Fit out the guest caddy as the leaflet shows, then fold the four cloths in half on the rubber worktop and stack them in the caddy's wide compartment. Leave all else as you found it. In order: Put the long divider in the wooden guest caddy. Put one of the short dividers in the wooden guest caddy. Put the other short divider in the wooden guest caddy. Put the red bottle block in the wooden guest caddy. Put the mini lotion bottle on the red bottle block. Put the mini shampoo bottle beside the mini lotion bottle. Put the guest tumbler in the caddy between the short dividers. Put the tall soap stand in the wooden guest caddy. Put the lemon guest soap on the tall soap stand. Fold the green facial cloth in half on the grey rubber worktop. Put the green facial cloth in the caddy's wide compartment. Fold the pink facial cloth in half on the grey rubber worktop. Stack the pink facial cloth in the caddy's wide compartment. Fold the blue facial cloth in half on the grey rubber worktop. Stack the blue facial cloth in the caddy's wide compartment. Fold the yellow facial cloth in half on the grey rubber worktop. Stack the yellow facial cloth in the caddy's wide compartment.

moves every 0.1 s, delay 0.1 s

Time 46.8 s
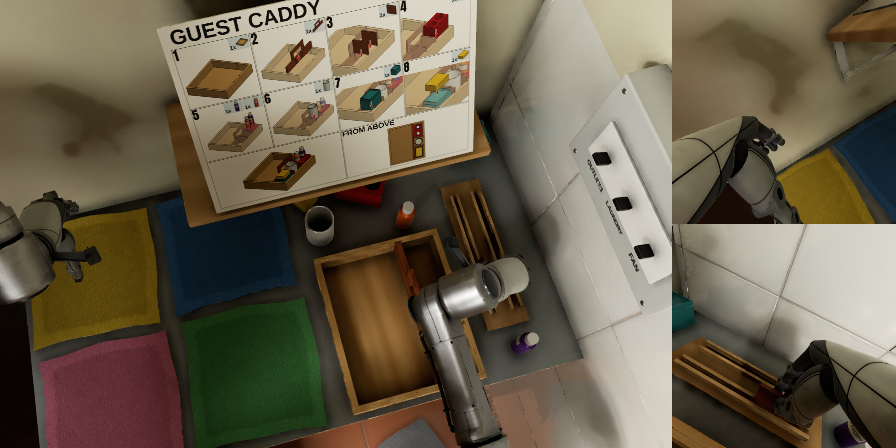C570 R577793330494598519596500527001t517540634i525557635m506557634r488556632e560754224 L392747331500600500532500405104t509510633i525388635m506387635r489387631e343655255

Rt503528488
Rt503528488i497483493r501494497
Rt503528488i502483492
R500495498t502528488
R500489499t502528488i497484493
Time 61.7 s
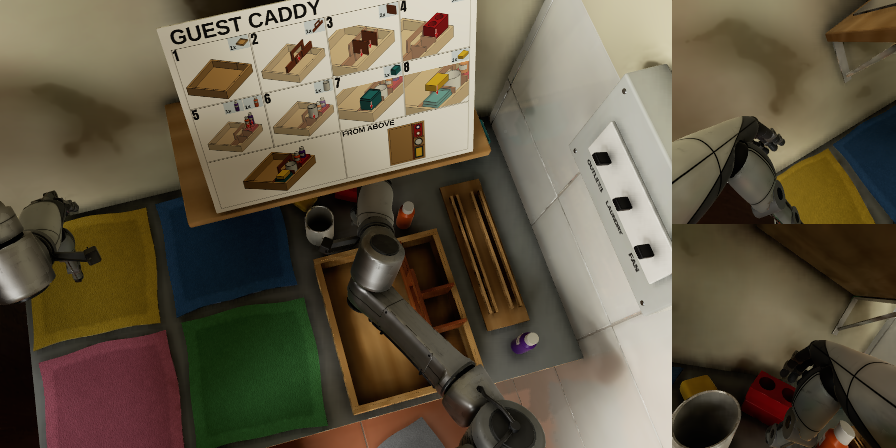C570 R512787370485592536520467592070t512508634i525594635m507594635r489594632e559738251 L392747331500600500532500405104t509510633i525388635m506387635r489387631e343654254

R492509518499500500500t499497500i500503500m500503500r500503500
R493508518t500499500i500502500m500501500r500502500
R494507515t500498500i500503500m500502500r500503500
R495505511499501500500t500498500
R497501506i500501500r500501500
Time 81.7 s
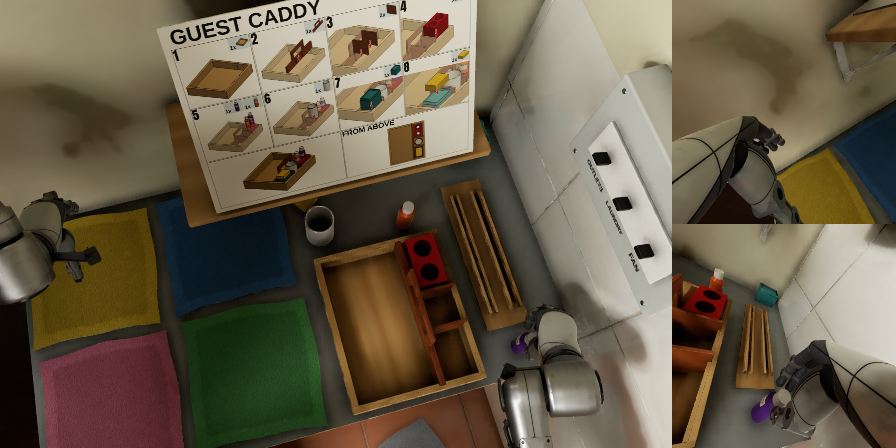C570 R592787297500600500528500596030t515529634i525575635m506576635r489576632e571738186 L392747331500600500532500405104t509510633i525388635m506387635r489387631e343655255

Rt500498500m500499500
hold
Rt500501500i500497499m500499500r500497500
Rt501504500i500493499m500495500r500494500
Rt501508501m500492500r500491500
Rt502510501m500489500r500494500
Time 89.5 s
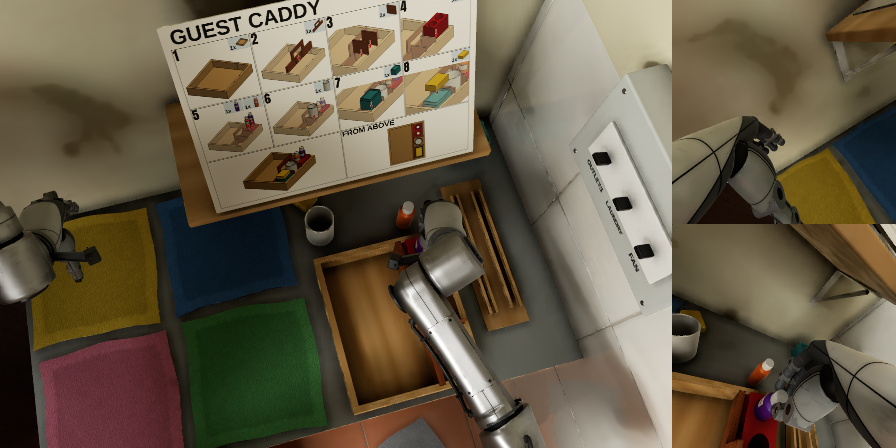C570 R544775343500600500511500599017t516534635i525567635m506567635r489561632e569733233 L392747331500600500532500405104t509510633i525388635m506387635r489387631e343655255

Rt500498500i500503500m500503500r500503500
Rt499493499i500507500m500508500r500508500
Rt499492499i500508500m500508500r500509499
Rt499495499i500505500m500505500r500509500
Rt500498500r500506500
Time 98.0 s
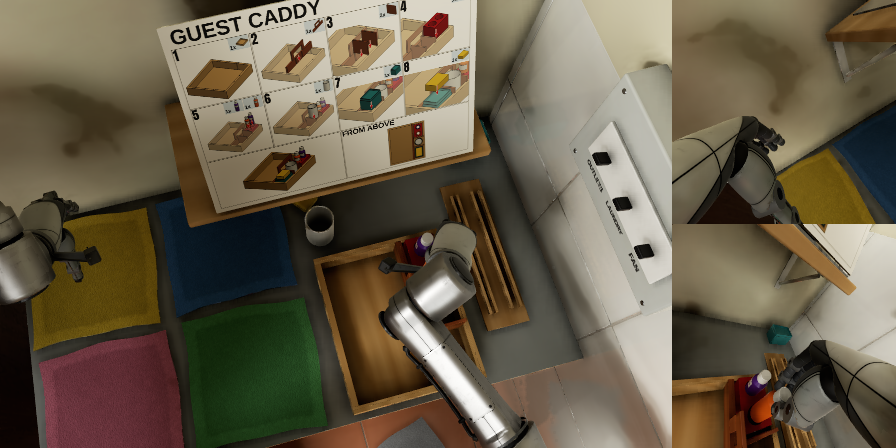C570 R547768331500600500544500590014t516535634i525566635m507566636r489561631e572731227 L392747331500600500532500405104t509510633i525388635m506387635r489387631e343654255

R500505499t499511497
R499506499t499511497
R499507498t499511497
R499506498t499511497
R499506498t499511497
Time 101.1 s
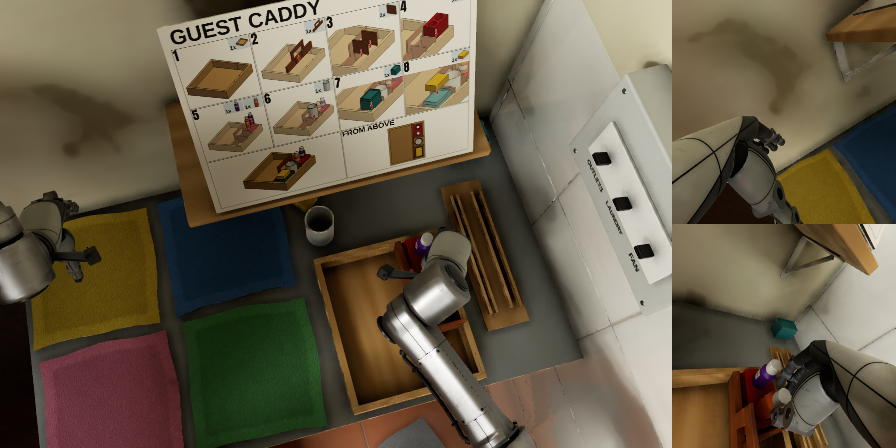C570 R548775331500600500544500590028t515528634i525573635m506573636r489573631e571735226 L392747331500600500532500405104t509510633i525388635m506387635r489387631e343654255

R497479498501499500500i500501500
R491483499502496500500t499496500i500503500m500504500r500504500e503491503
R482488500502494501500t500499500i500501500m500501500r500501500
R474492500502493501500t499496500i500504500m500504500r500504500
R468493501503493500500t500499500i500501500m500501500r500501500
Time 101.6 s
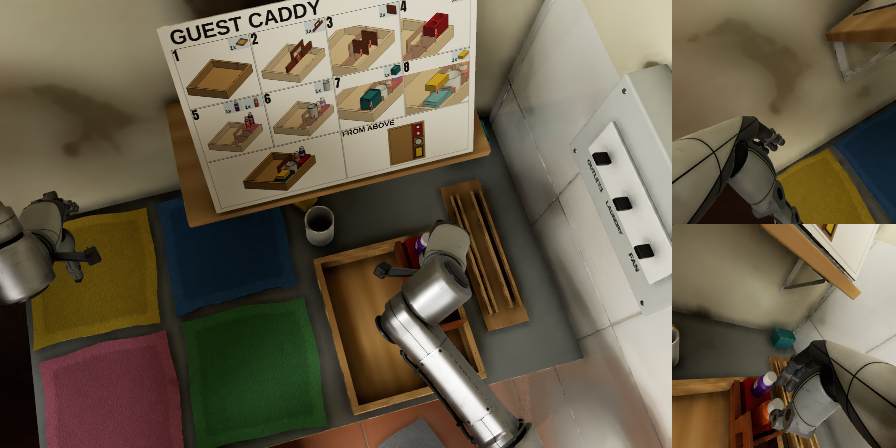C570 R542767331499600502538498592034t514526634i525576636m506576636r489577631e572732227 L392747331500600500532500405104t509510633i525388635m506387635r489387631e343655254

R466495503503493501500t499495500i500504500m500504500r500504500
R467497504502493501500t500499500i500501500m500500499r500501500
R470499504503493501500t499496500i500504500m500503500r500503500
R473500505503493501500t500499500i500501500m500501500r500501500
R474502506503494501500t499496500i500504500m500504500r500504500
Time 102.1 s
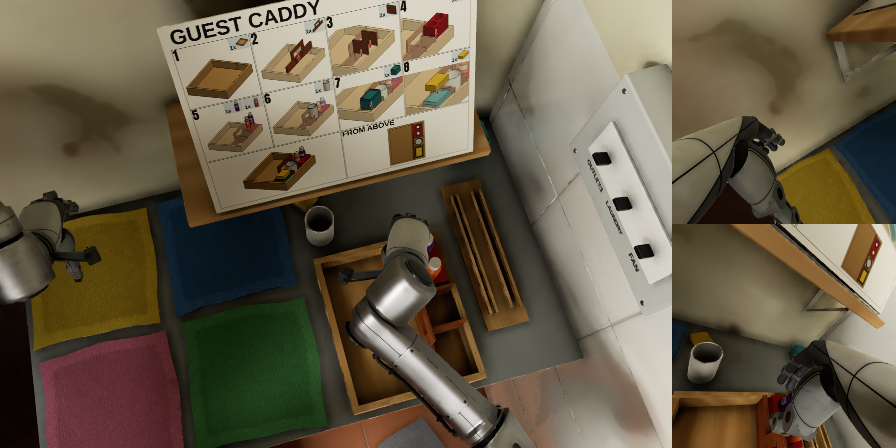C570 R526766334498600507527494596040t514523634i525579636m506579635r489580631e569734232 L392747331500600500532500405104t509510633i525388635m506387635r489387631e343655255

R474503508504494502500t500499500i500501500m500501500r500501500
R473505509504494502500t499496500i500504500m500504500r500504500
R474507510504494501500t500499500i500501500m500501500r500501500
R475508511504494501500t499496500i500504500m500504500r500504500
R476508511503494501500t500499500i500501500m500501500r500501500
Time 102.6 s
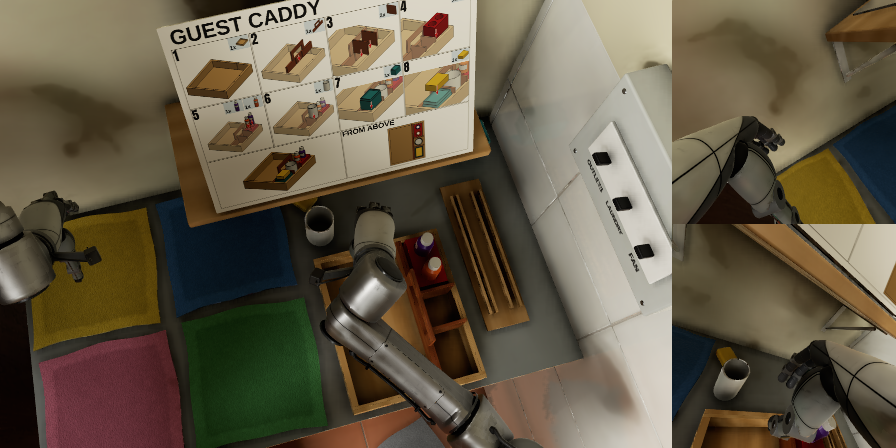C570 R511769340495599513514488598049t513519634i525584636m506583635r489584631e562742240 L392747331500600500532500405104t509510633i525388635m506387635r489387631e343655255

R478508511503494501500t499496500i500504500m500504500r500504500
R480509513503494501500t500499500i500501500m500501500r500501500
R480510515500496501500t499496500i500504500m500504500r500504500
R481511517497497501500t500499500i500501500m500501500r500501500
R482512518495498501500t499496500i500504500m500504500r500504500
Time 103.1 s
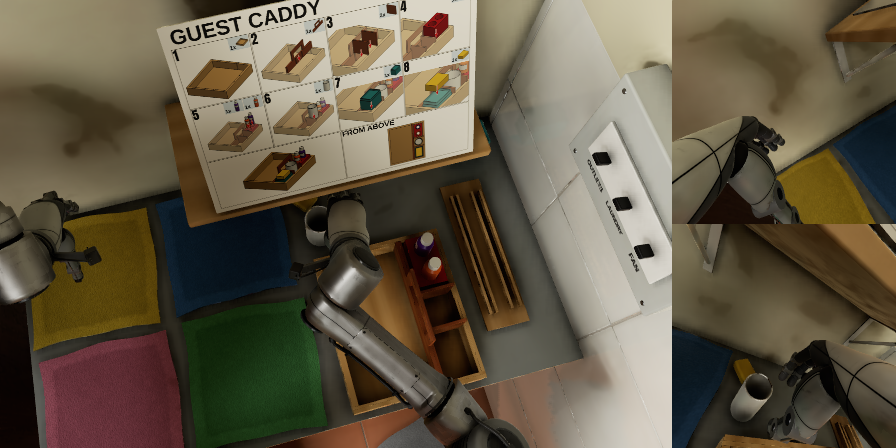C570 R499775349492599514505486599056t513515634i525588636m506587635r489588631e555747248 L392747331500600500532500405104t509510633i525388635m506387635r489387631e343654255

R485514518495498500500t500499500i500501500m500501500r500501500
R490518513494498500500t499496500i500504500m500504500r500504500e486501518
R495520506494499500500t500498500i500501500m500501500r500501500e489501512
R498517502495500500500t499495500i500504500m500504500r500504500e491502508
R499513500496500500500i500504500m500504500r500504500
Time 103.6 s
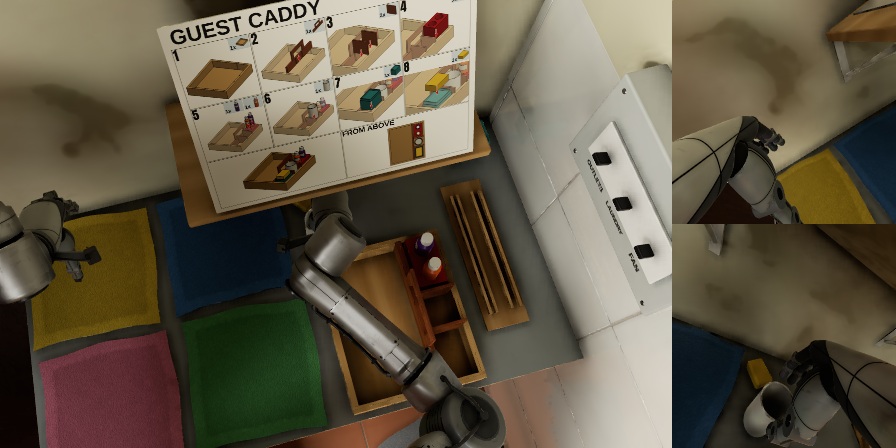C570 R494785356492600504502497600063t512511634i525591636m506591635r489592631e549748256 L392747331500600500532500405104t509510633i525388635m506387635r489387631e343654255

R499507499i500503500
hold
hold
R500499499
Ri500499500m500498500r500498500
Rt501503500i500496500m500495500r500495500
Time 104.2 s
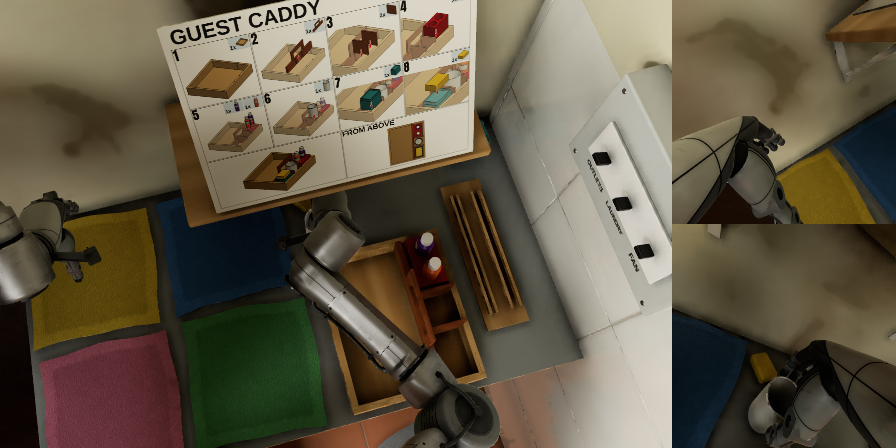C570 R493789356492600500502500600070t512508634i525594636m506595635r489595631e547748257 L392747331500600500532500405104t509510633i525388635m506387635r489387631e343654255

Rt501507500i500492500m500491500r500492500
Rt502510500i500490500m500490500r500490500
Rt502510500i500490500m500495500r500495500
Rt500503500i500495500m500495500r500495500
Ri500499500m500499500r500495500
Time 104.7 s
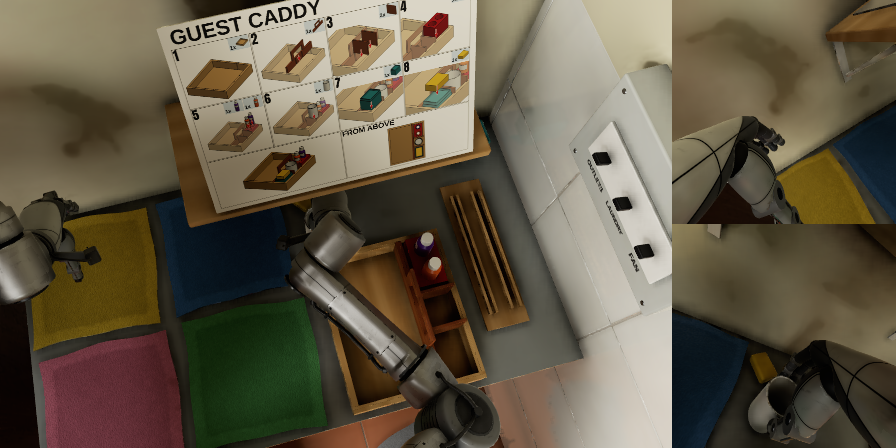C570 R493789356492600500502500600052t513516635i525584636m506585635r489585631e547748257 L392747331500600500532500405104t509510633i525388635m506387635r489387631e343654255

Rt500506499i499497499m500498499r500494500
Rt501513498i499494499m500497499
Rt501515498i499493499m500496499
Rt501515498i500490499m500494499
Rt501514498m500493499r500498500
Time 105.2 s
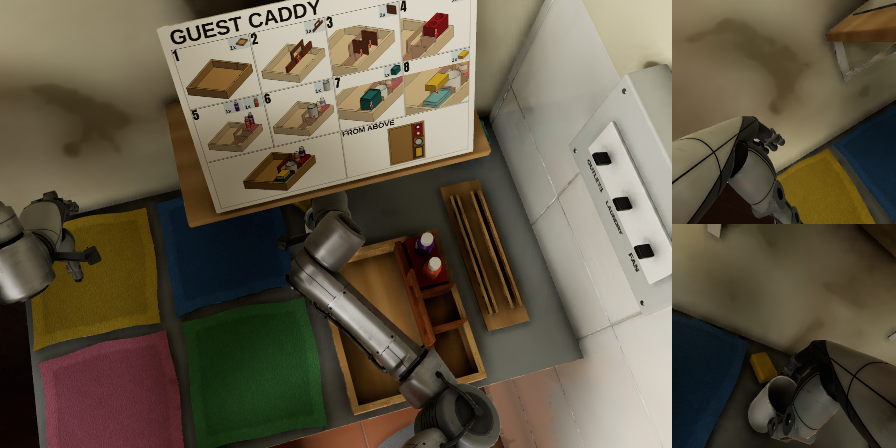C570 R493789356492600500502500600050t513517634i525584635m506584635r489579631e547748257 L392747331500600500532500405104t509510633i525388635m506387635r489387631e343654255

Rt501514498
Rt501514498m500494499r500498500
Rt501515498
R499497498t501515498
R500492496t501515498
R501486494t501515498
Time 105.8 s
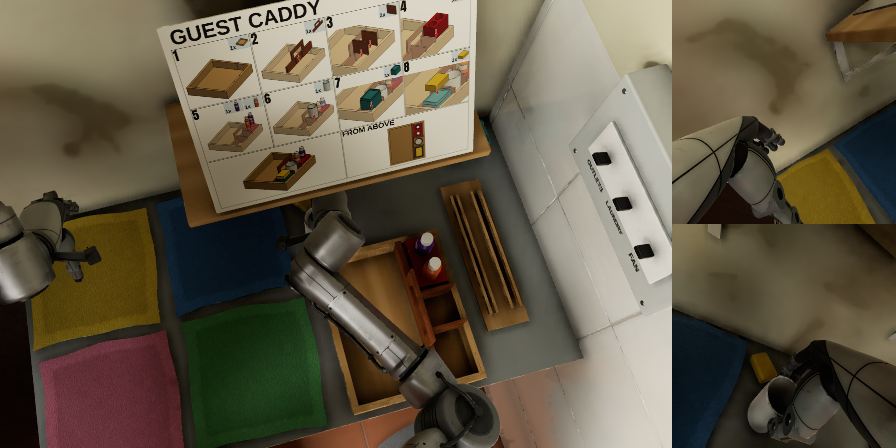C570 R493788356492600500502500600050t513517634i526583636m507583635r489577631e547748257 L392747331500600500532500405104t509510633i525388635m506387635r489387631e343654255

R502480491t501515498
R504476488t501515498
R505474486t501515498
R506474485t501515498
R507476484t501515498
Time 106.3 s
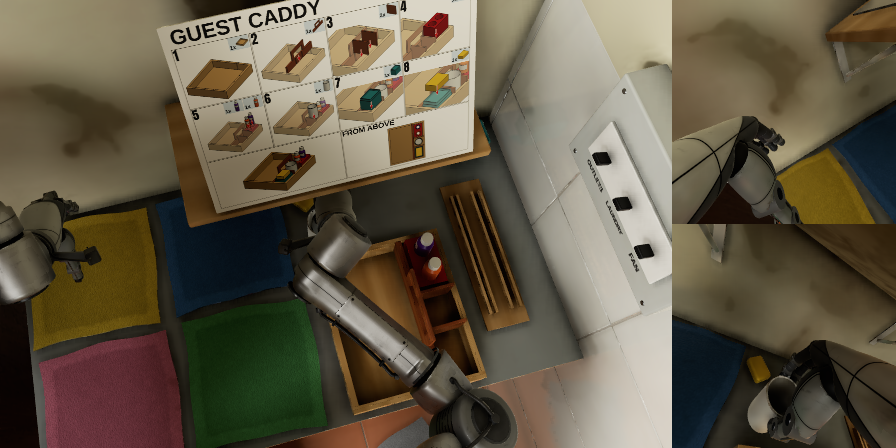C570 R495777350492600500502500600050t513517634i526583636m507583635r489577631e552744255 L392747331500600500532500405104t509510633i525388635m506387635r489387631e343654255

R508477483t501515498
R509479482500501500500t501515498
R511482481t501515498
R513483480499502500500t501515498
R514483479499502500500t501515498
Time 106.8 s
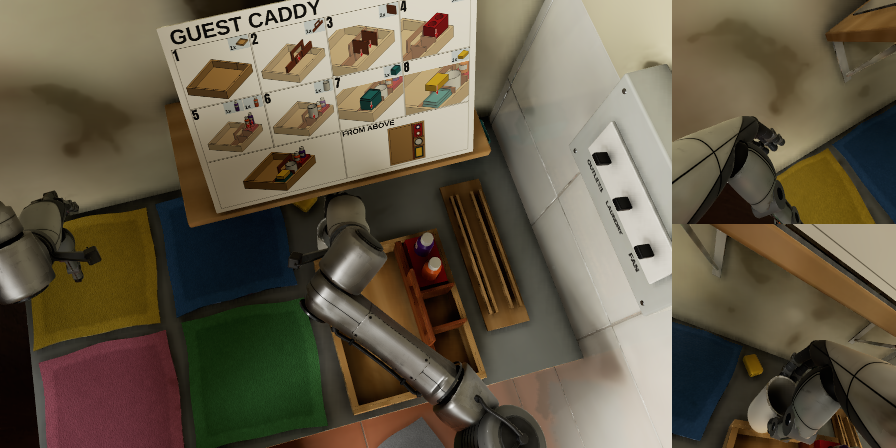C570 R501766341491600501503500600050t513517634i526583636m507583635r489577631e560737249 L392747331500600500532500405104t509510633i525388635m506387635r489387631e343654255

R517484479500502500500t501515498
R518486479500502500500t501515498
R519487480500502500500t501515498
R519490481499502500500t501515498
R519492482499503500500t501515498
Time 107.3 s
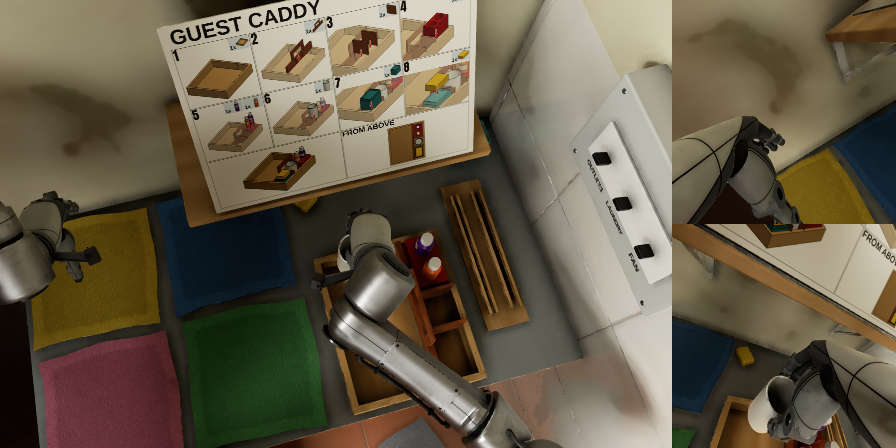C570 R511759330491600501507500600050t513517634i526583636m507583635r489577631e568731238 L392747331500600500532500405104t509510633i525388635m506387635r489387631e343654255

R520494483500503499500t501515498
R522495484500503499500t501515498
R523496485500503500500t501515498
R524497486500503500500t501515498i498491499
R526497487499503500500t501515498
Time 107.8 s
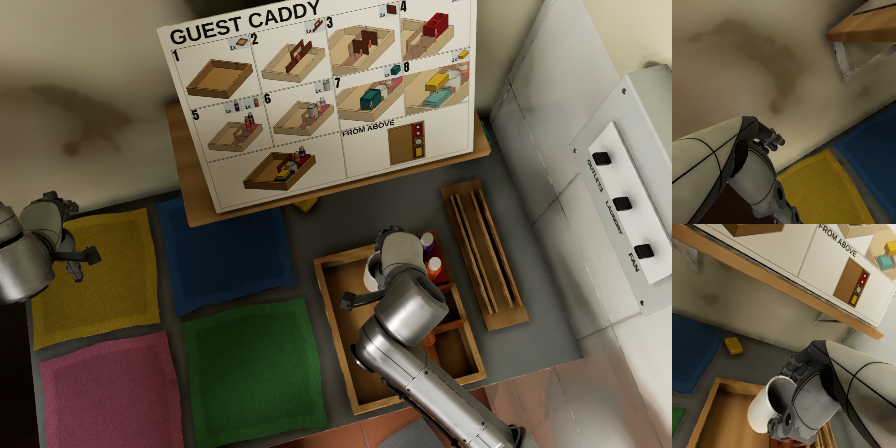C570 R523756322491600502513499599050t513517634i526583636m507583635r489577631e573729225 L392747331500600500532500405104t509510633i525388635m506387635r489387631e343654255

R527497488499503499500t501515498
R527497489500503499500t501515498
R526498489500503500500t501515498
R527499490500504500500t501515498
R530500491500504499500t501515498
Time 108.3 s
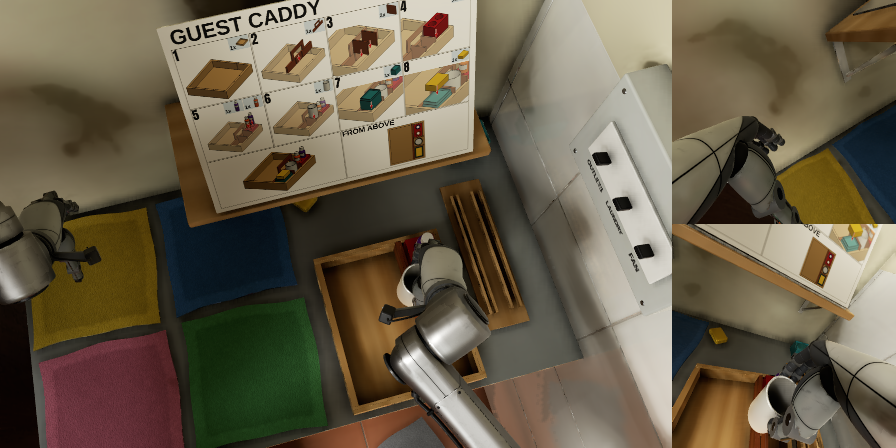C570 R540756316491600502520500598050t513517634i525583636m506583635r489577631e575730211 L392747331500600500532500405104t509510633i525388635m506387635r489387631e343654255

R532501491500504499500t501515498
R527503493500504499500t501515498
R519506495500504500500t501515498e501499492
R510513497t501515498e499503495
R502519498500501499500t501515498
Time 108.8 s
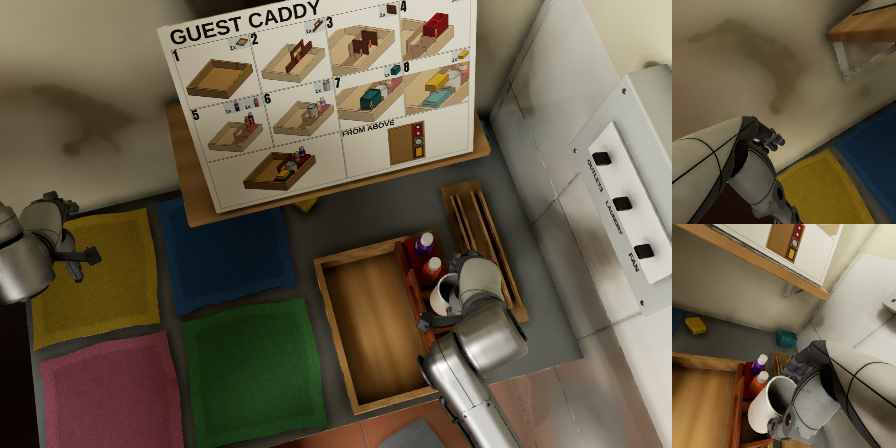C570 R552758313491600502526500597050t513517634i525583636m506583635r489577631e576730205 L392747331500600500532500405104t509510633i525388635m506387635r489387631e343655255

R498520498t501515498
R497517498t501515498
R498509498t500515498i500491499
Rt500515498
Rt500515498
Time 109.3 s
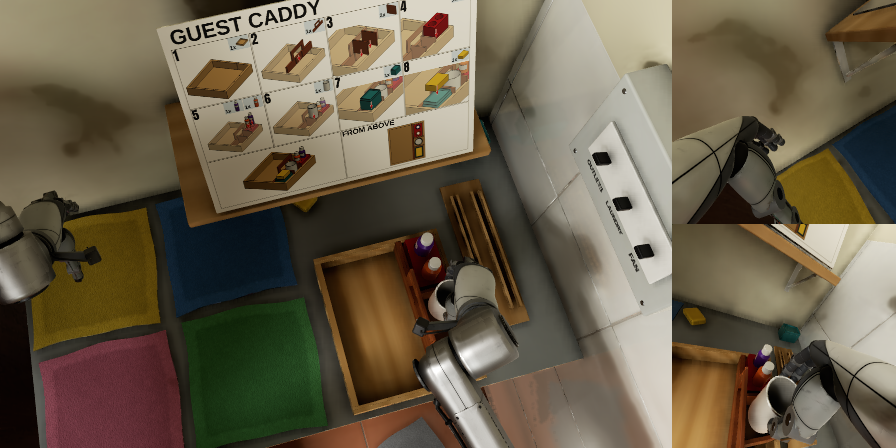C570 R552767313492600502526500597050t513517634i525583636m506583635r489577631e574735203 L392747331500600500532500405104t509510633i525388635m506387635r489387631e343655255

R499499499t500515498
Rt500515498
R500501499t500515498
R500505499t500515498
R499509499t500515498
R498511500t500515498
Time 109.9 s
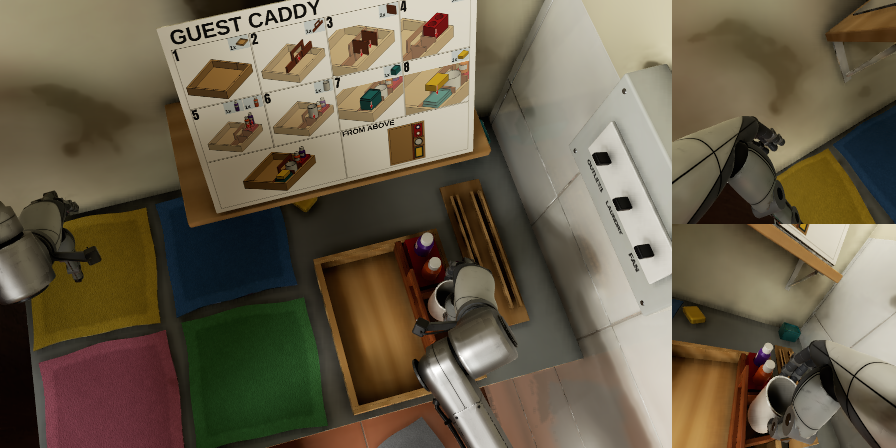C570 R552769313492600502526500596050t513517634i525583636m507583635r489577631e574736203 L392747331500600500532500405104t509510633i525388635m506387635r489387631e343654255

R499512500t500515498
R499513499t500515498
R500514498t500515498
R500513498t500515498
R499513498t500515498
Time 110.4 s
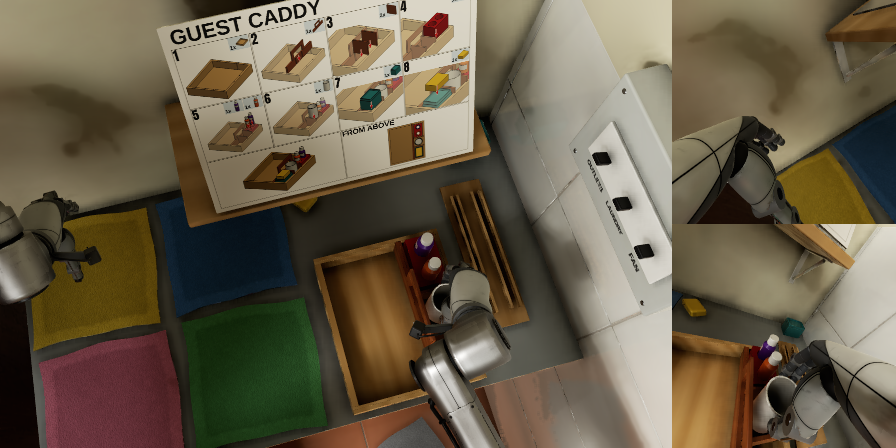C570 R552778313492600502526500597050t513517634i525583636m507583635r489577631e571740202 L392747331500600500532500405104t509510633i525388635m506387635r489387631e343654255

R499513498t500515498
R499513499t500515498
R500512499t500515498
R499509498t500515498
R499506498t500515498
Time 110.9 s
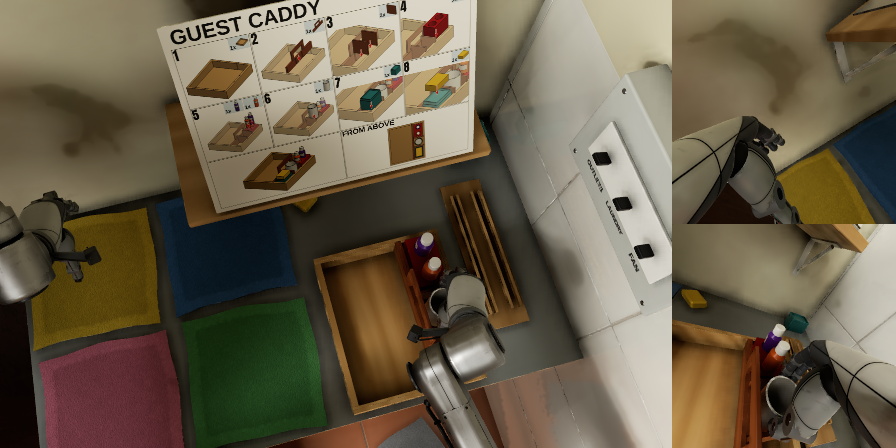C570 R552785313492600502526500597050t513517634i525583636m507583635r489577631e570744201 L392747331500600500532500405104t509510633i525388635m506387635r489387631e343654255

R499503499t500515498
Rt500515498
Rt500515498
Rt500515498
Rt500511498i499493499m500496499
Rt500504500i500498500m500499500
Rt500499500i500501500m500501500
Rr500501500
Ri500501500m500501500r500502500
Rt500499500i500501500m500501500
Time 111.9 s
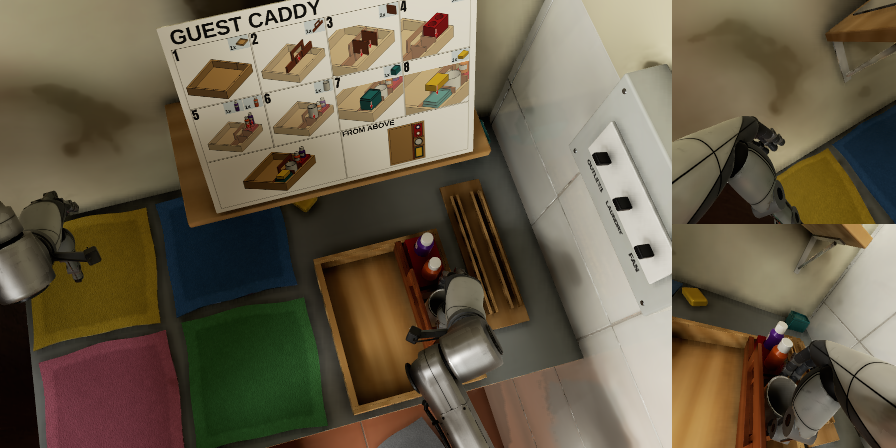C570 R552786313492600502526500597053t513515634i525585636m507585635r489577631e569745201 L392747331500600500532500405104t509510633i525388635m506387635r489387631e343655255

Rt500497500i500503500m500503500r500504500
Rt499496500i500506500m500505500r500507500
Ri500504500m500504500r500509500
Rm500502500r500508500
hold
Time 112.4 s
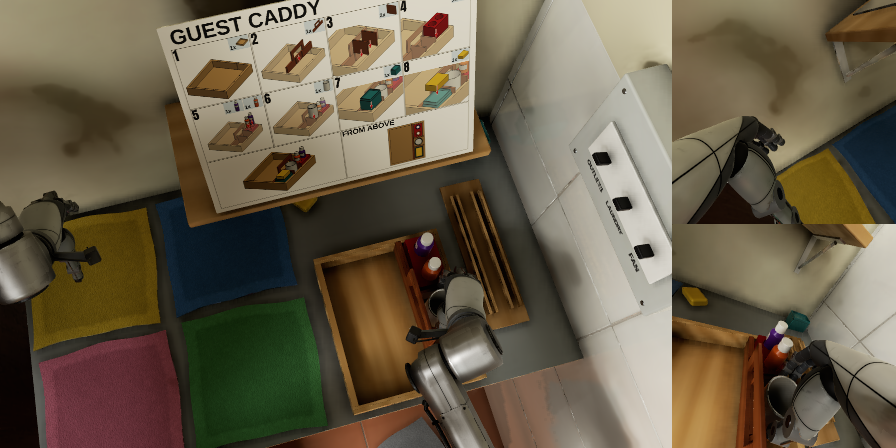C570 R552786313492600502526500597062t512511634i525590636m507589635r489586631e569745201 L392747331500600500532500405104t509510633i525388635m506387635r489387631e343655255

Ri499500500
Rt500500499
Rt500501500
hold
R500498499t500501500
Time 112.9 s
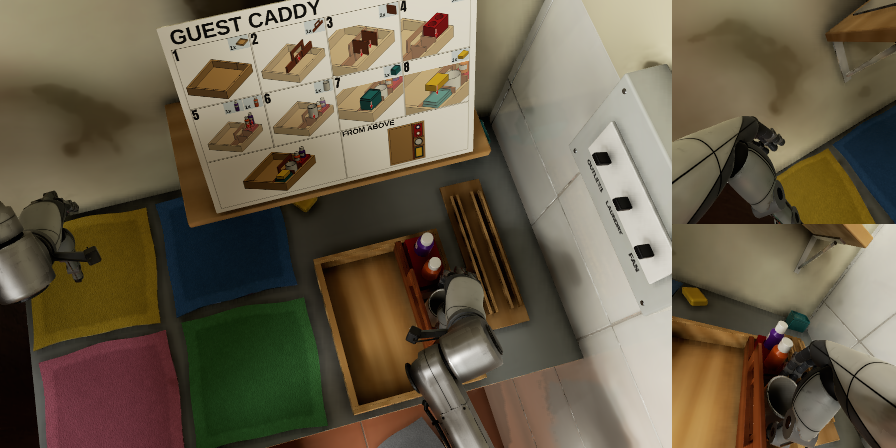C570 R552786313492600502526500597062t512511634i525590636m507589635r489589631e569745201 L392747331500600500532500405104t509510633i525388635m506387635r489387631e343654255

R500494499t500501500
R500488498
R499482498
R498479499t500499500m500501500r500501500
R498477500501498497500
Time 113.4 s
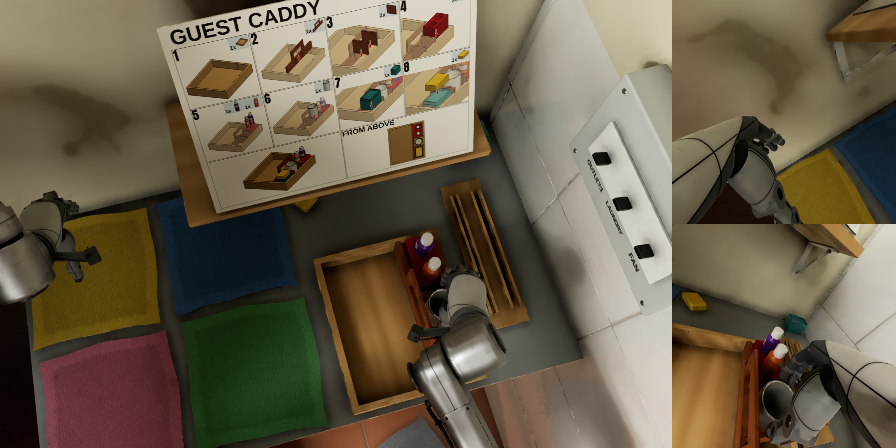C570 R552780313492600502526500596061t512512634i525590636m507589635r489590631e571742201 L392747331500600500532500405104t509510633i525388635m506387635r489387631e343655255

R497477501502497494500t500498500i500502500m500502500r500502500
R495478503502497493500
R494479505502497493500r500502500
R494483505502497495500m500501500
R495487504501498496500
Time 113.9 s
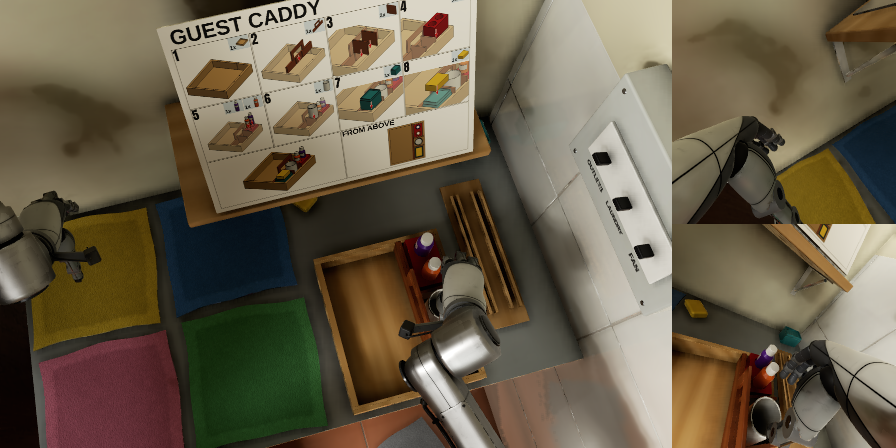C570 R550770315502600505521494598064t512511634i525591636m507591635r489592631e573737204 L392747331500600500532500405104t509510633i525388635m506387635r489387631e343655255

R497492501
R499497499
hold
hold
B500499500
B499493500
